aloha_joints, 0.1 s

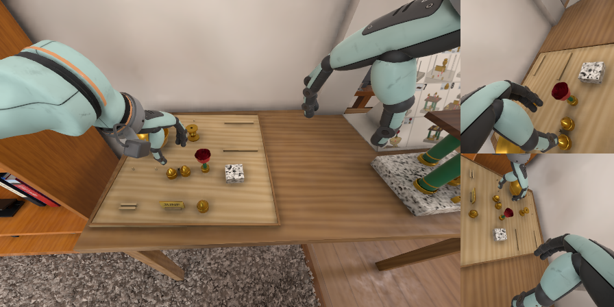R joints 140 76 -65 122 137 -111 78, 479 -131 250, 5 -24 -97, 83 55 -10, 68, tips 13 0 104, 20 79 105, 5 83 105. L joints 114 76 -68 123 100 -83 78, 567 124 108, 1 1 -100, -91 41 0, 46, tips 13 -11 104, 20 -68 105, 5 -69 105. Torso joints 44. Base. Head 0 21. Camera 317 0 370, 68 0 -74, 0 -100 0
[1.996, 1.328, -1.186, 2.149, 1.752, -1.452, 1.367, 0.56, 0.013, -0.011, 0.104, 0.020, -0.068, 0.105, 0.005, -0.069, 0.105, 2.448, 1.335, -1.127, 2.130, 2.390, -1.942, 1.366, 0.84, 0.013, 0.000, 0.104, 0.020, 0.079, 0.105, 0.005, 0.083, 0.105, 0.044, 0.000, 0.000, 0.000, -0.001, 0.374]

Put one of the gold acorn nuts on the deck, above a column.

[1.943, 1.279, -1.220, 2.144, 1.634, -1.438, 1.460, 0.52, 0.013, -0.011, 0.104, 0.020, -0.068, 0.105, 0.005, -0.068, 0.105, 2.449, 1.335, -1.127, 2.130, 2.391, -1.942, 1.366, 0.59, 0.013, 0.010, 0.104, 0.020, 0.069, 0.105, 0.005, 0.071, 0.105, 0.044, 0.000, 0.000, 0.000, -0.001, 0.375]
